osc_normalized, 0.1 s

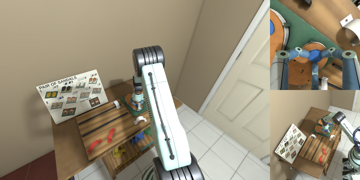R 369 -353 48, -1 0 -100, 24 97 0, 34, tips 0 -25 132, 22 13 132, -21 12 132. Base. Camera 23 143 737, 46 -61 -65, -80 -60 0

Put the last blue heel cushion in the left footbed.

[0.000, 0.000, 0.000, 0.000, 0.000, 0.000, 0.57, 0.000, 0.000, 0.000, 0.004, 0.009, 0.004, 0.000, 0.000, 0.000, 0.000, 0.000, 0.000]
